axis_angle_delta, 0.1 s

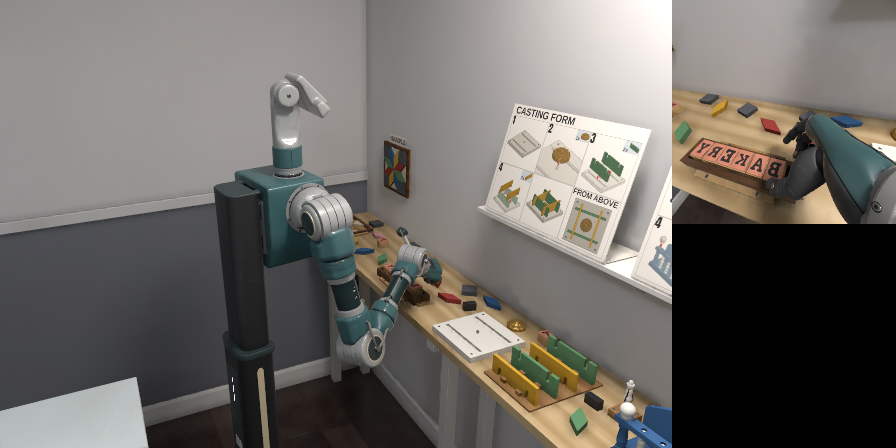R 501 2 80, 12 61 -78, 99 -17 1, 38, tips 15 10 124, 14 84 126, 6 43 71, -10 41 61, -22 40 55. Base. Camera -573 -1225 882, 49 79 -36, 84 -54 -2

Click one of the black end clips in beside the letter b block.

position: 2.6 -4.5 0.8; rotation: -0.02 -0.08 -1.00 5.0; gripper: 3.9; thumb: 0.0 -0.1 0.0; index: 0.0 0.0 0.0; middle: 0.0 0.1 0.3; ring: 0.0 0.0 0.1; little: 0.1 -0.1 0.4
base: 0.0 0.0 0.0
